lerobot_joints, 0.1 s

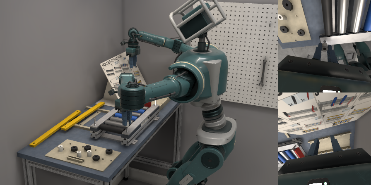R joints 91 48 -74 75 -95 106 27, 540 -342 1020, 0 -1 -100, -2 -100 1, 38. L joints 107 75 -110 140 -90 84 44, 294 262 924, 0 0 -100, -35 -94 0, 19. Torso joints 364. Base. Camera -318 1537 1586, 37 -86 -34, -92 -40 1
{"right_j1.pos": 90.6, "right_j2.pos": 48.4, "right_j3.pos": -74.0, "right_j4.pos": 74.7, "right_j5.pos": -94.6, "right_j6.pos": 106.0, "right_j7.pos": 26.9, "right_grip.pos": 34, "left_j1.pos": 106.7, "left_j2.pos": 75.0, "left_j3.pos": -109.5, "left_j4.pos": 140.1, "left_j5.pos": -89.9, "left_j6.pos": 84.3, "left_j7.pos": 44.2, "left_grip.pos": 17, "t1.pos": 363.8, "forward.pos": 0.0, "left.pos": 0.0, "turn_left.pos": 0.0}

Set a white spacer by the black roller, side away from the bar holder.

{"right_j1.pos": 90.6, "right_j2.pos": 48.3, "right_j3.pos": -74.0, "right_j4.pos": 74.7, "right_j5.pos": -94.6, "right_j6.pos": 106.0, "right_j7.pos": 26.9, "right_grip.pos": 34, "left_j1.pos": 105.7, "left_j2.pos": 74.6, "left_j3.pos": -110.0, "left_j4.pos": 139.7, "left_j5.pos": -90.7, "left_j6.pos": 83.7, "left_j7.pos": 44.2, "left_grip.pos": 0, "t1.pos": 363.8, "forward.pos": 0.0, "left.pos": 0.0, "turn_left.pos": 0.0}
